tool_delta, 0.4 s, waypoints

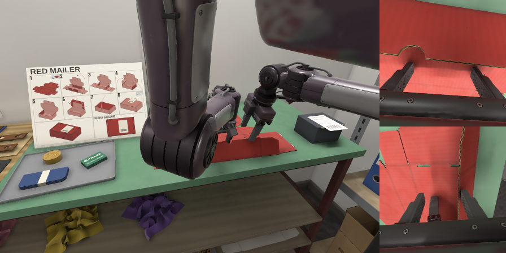R 204 355 618, -18 96 19, 19 23 -96, 63. L 88 418 634, -6 96 27, -97 0 -23, 100. Base. Camera 434, 0 48 88, 100 0 0

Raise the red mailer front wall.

R506486531502488500499 L508505512500502501501
